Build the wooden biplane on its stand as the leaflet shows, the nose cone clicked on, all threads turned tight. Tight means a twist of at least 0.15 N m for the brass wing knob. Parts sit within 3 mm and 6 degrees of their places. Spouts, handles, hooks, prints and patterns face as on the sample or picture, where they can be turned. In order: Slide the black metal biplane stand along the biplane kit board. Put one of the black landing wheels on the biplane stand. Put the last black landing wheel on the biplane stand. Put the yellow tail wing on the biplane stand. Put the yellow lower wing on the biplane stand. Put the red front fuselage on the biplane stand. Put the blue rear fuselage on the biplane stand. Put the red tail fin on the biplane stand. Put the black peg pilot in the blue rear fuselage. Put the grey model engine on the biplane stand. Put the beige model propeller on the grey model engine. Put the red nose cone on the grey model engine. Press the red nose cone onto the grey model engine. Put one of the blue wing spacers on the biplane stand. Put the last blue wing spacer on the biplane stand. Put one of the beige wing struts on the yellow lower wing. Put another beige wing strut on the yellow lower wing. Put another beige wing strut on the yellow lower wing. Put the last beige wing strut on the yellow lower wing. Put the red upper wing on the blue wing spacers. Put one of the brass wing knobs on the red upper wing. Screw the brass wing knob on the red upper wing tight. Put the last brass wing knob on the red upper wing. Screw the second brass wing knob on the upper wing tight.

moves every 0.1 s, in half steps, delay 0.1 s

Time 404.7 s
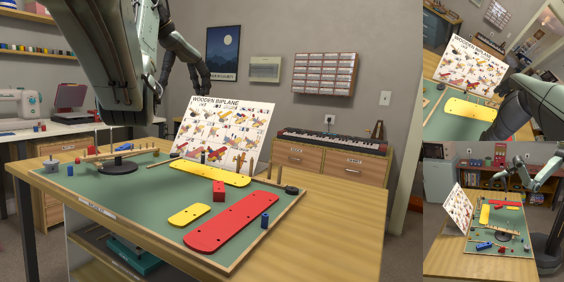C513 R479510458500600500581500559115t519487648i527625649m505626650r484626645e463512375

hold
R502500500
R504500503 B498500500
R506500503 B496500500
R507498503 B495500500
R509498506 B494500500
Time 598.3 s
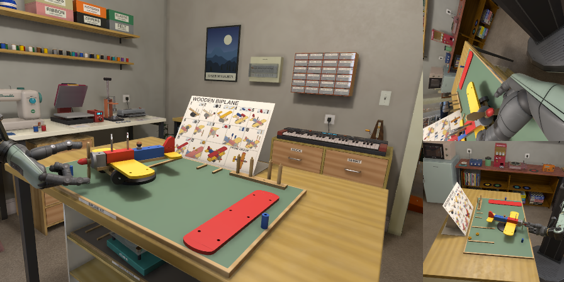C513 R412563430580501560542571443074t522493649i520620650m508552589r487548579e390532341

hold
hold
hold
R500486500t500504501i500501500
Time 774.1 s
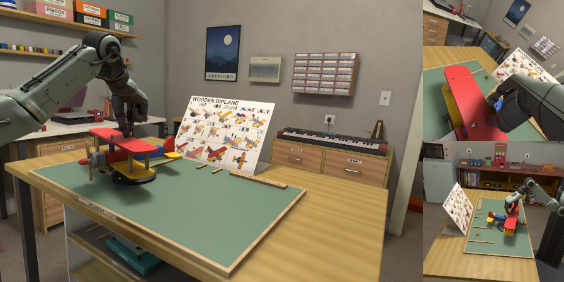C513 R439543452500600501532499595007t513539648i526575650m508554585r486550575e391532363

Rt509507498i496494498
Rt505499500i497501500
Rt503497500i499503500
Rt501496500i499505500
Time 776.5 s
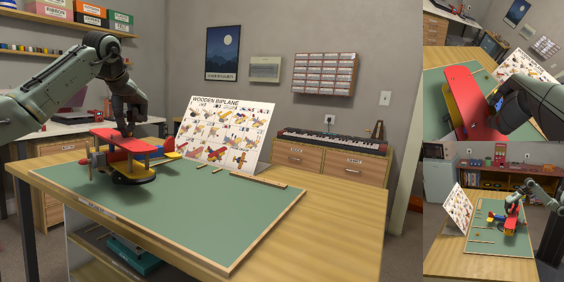C513 R439543452500600501532499595011t514536648i525578650m508554585r486550575e391532363

Rt496499500i505501500
Rt491503500i508497500
Rt489506500i510494500
Rt492508500i507493500
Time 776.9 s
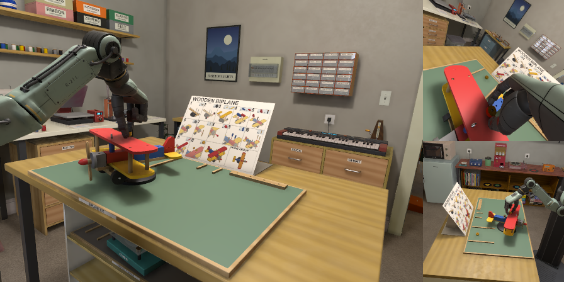C513 R439543452500600501532499595009t505537648i534576650m508554585r486550575e391532363

Rt498507499i502494499
Rt504508499i497493498
Rt507508499i495492498
Rt507504500i496495499
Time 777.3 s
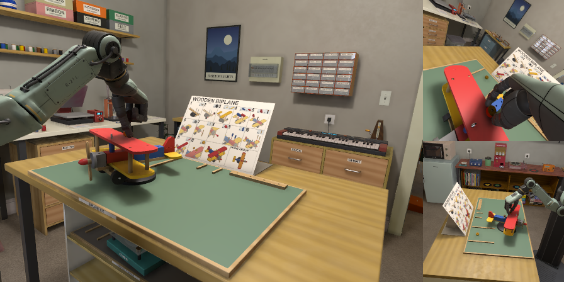C513 R439543452500600501532499595000t504545648i535569649m508554585r486550575e391532363

hold
hold
Rt506504500
hold
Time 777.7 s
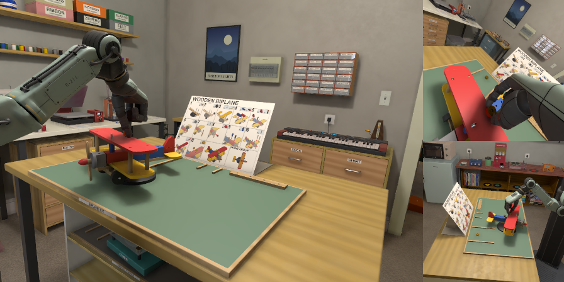C513 R439543452500600501532499595000t505544648i534570650m508554585r486550575e391532363

Rt506504500i497496499
hold
Rt507504499
R500502500i498495498
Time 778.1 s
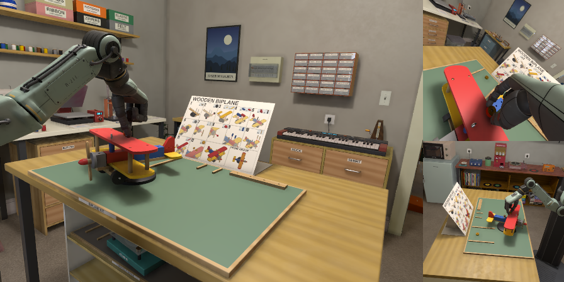C513 R439543452500600501532499595000t506543648i533571650m508554585r486550575e391532363

Rt505506499
Rt501502500i500498499
Rt498498500i503502500
Rt498496500i504504500
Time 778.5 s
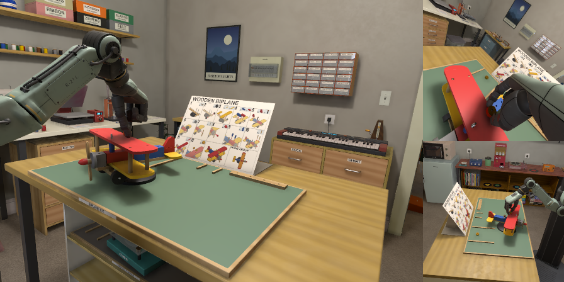C513 R439543452500600501532499595001t506542648i533572650m508554585r486550575e391532363

Rt501495500i499505500
Rt507493500i493506500
Rt512494500i488506500
Rt512495500i489504500
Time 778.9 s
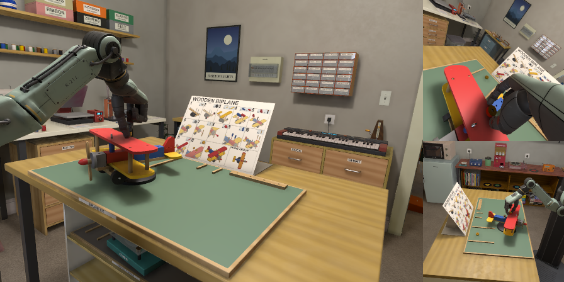C513 R439543452500600501532499595012t512535648i528579650m508554585r486550575e390532363

Rt498501500i502499500m500500501r500500501
Rt500500501i499499500m500499504r500499504
Rt503498500i496500500m500499505r500498505
Rt506497500i495501500
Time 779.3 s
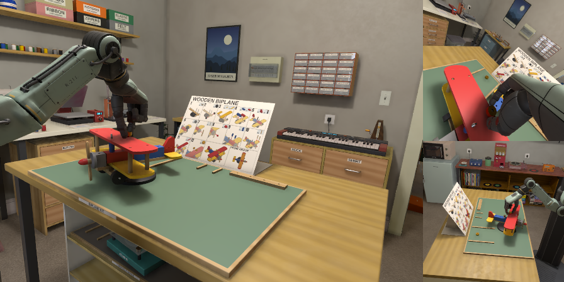C513 R439543452500600501532499595013t514534649i525580650m508553587r486549577e390532363

Rt505498500i497500500
R502500500t502499500i499500500
R504500503498500498500
Rt499500500
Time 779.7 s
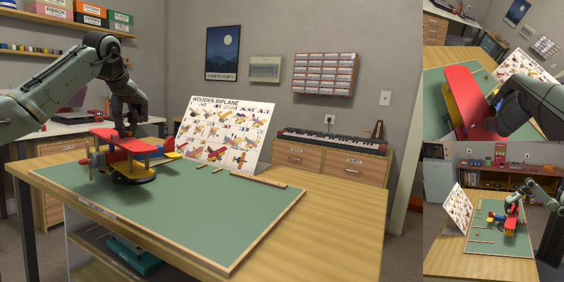C513 R440543452500600501532499595016t520532649i520580650m508553590r486548580e391532363

hold
hold
Rt500503500i500497500
Rt500505500i500495500
hold
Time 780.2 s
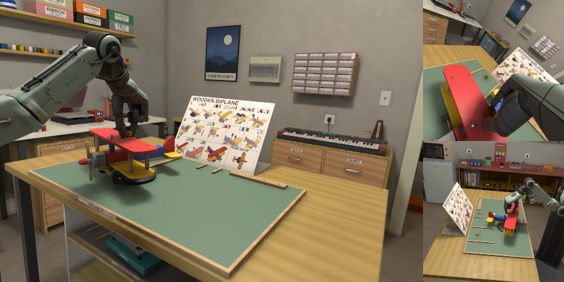C513 R440543452501600501532499595012t520534649i520578650m508553590r486548580e391532364

Rt500501500i501495500
Rt500499500i501495500
Rt500503499i500498499
Rt501507498i501495498m500500497r500500497
Rt501510498i501493498m500499496r500500496
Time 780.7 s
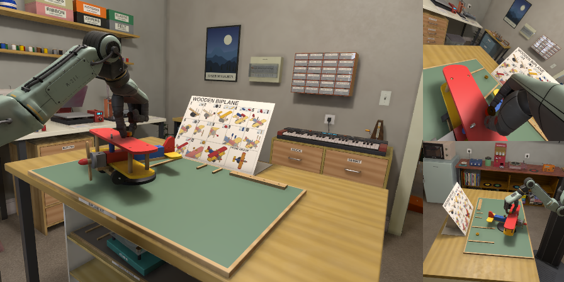C513 R440543452501600500532499595010t520535648i521575650m508553589r486548579e391532364

hold
Ri501492498m500500496r500500496
Rm500500496
Rm500500496r500500497
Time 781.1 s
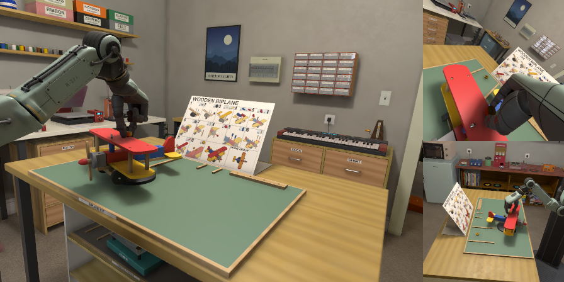C513 R440543452501600501532499595009t520536649i521575650m508553584r486548574e391532364

Rm500500496r500501497
hold
Rm500500496r500501497
hold
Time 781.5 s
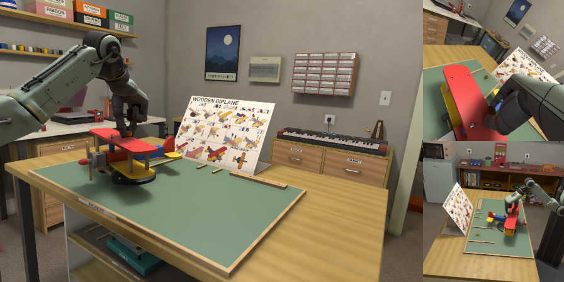C513 R440543452501600501532499595009t520536649i521575650m509553580r486549571e391532364

Rm500501497r500501497
hold
hold
Rr500501499
hold
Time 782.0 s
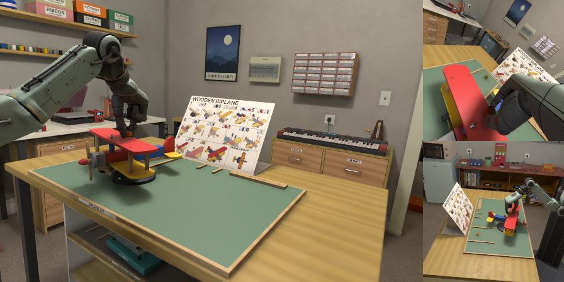C513 R440543452501600501532499595009t520536649i521575650m509554576r486551567e391532364

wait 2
Rt501505499i501495499m500500501r500500501
Rt500496500i500504500m500500503r500499502
Rt498495500i501505500r500499503
Rt493497500i507503500m500500503r500499503
Rt487503500i512498500m500500503r500500503
Rt485507500i515493500r500500502
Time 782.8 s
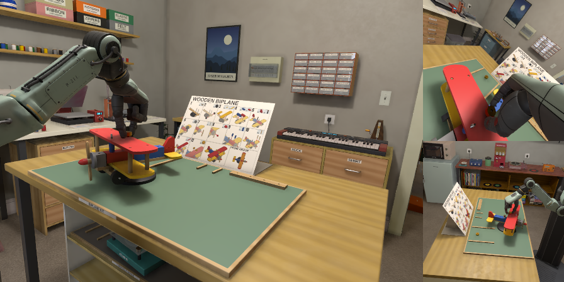C513 R440543452501600501532499595016t517532649i524579650m509554579r486550570e391532364

Rt489509500i510491500m500500502
Rt497509500i502492499r500500501
Rt505510499i496490498m500500502
Rt509510499i494490497r500500501
